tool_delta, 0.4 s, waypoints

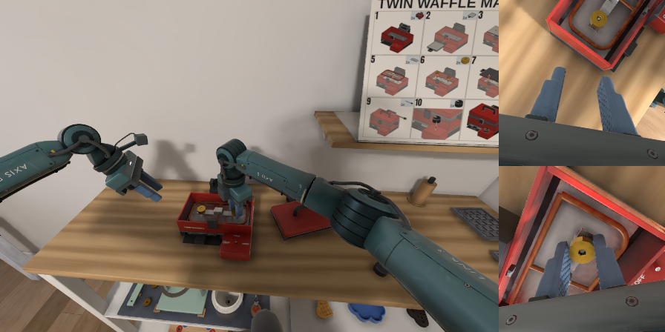R -43 455 399, 0 100 1, 61 1 -79, 25. L -262 367 388, 47 87 16, 32 0 -95, 36. Base. Head 4 36. Camera 523, 0 58 81, 100 0 0

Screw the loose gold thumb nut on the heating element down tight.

R499500498500500604498 L500500500 B500500500 E500501
